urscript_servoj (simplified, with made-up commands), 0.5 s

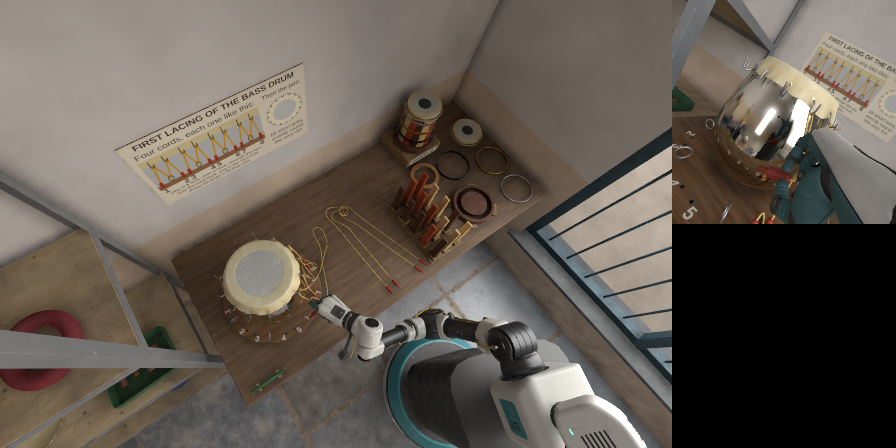R joints 20 20 109 -28 -74 52, 541 -439 176, 40 -33 -86, 53 -68 51, 2, tips 19 34 106, 18 58 108, 7 45 63, -10 43 56, -22 42 51. Torso joints 248. Base. Camera 560 -251 1405, -12 -36 -92, -97 25 3
servoj([0.3503, 0.3476, 1.9020, -0.4931, -1.2919, 0.9053])
rq_move(249)
set_thumb([0.019, 0.034, 0.106])
set_index([0.018, 0.058, 0.108])
set_middle([0.007, 0.045, 0.063])
set_ring([-0.010, 0.043, 0.056])
set_little([-0.022, 0.042, 0.051])
set_torso([0.248])
set_base([0.000, 0.000, 0.0000])

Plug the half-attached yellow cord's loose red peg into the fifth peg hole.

servoj([0.2180, 0.3299, 1.7211, -0.6608, -1.0564, 1.1016])
rq_move(255)
set_thumb([0.018, 0.038, 0.105])
set_index([0.019, 0.053, 0.106])
set_middle([0.007, 0.045, 0.064])
set_ring([-0.010, 0.042, 0.056])
set_base([0.000, 0.000, 0.0002])
